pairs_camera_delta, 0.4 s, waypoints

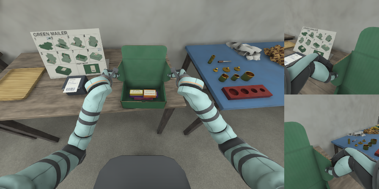R 150 -108 556, -52 -13 84, 75 -53 38, 0, tips 13 32 104, 18 44 106, 4 42 104. L -133 -108 557, 52 -14 84, 76 53 -38, 0, tips 13 -33 104, 19 -45 106, 4 -43 104. Base. Head 0 46. Camera 1343, 0 -58 -81

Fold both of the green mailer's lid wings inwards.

R: position x=-27 y=+5 z=-1 rotation rx=+2.7 ry=+4.4 rz=+9.2 thumb thumb_x=+2 thumb_y=+9 thumb_z=-3 index index_x=-1 index_y=-8 index_z=-3 middle middle_x=+0 middle_y=-1 middle_z=-1 | L: position x=+26 y=+4 z=-1 rotation rx=+2.6 ry=-4.3 rz=-9.2 thumb thumb_x=+0 thumb_y=-10 thumb_z=-4 index index_x=-2 index_y=+9 index_z=-4 middle middle_x=+0 middle_y=+2 middle_z=-1 | base forward=+0 left=+0 turn_left=+0.0
